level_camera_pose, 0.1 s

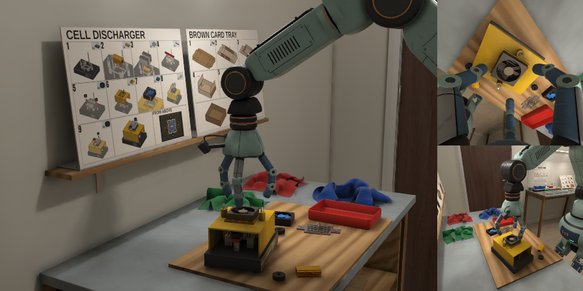R 54 341 1150, 1 100 0, 27 0 96, 87, tips 0 -52 147, 44 26 147, -45 26 147. Base. Camera 495, 0 20 98, 100 1 0
R513585538501600500527500596087t500500500i500500500m500500500 B500500500

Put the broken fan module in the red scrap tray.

R512585537501600500530500595088
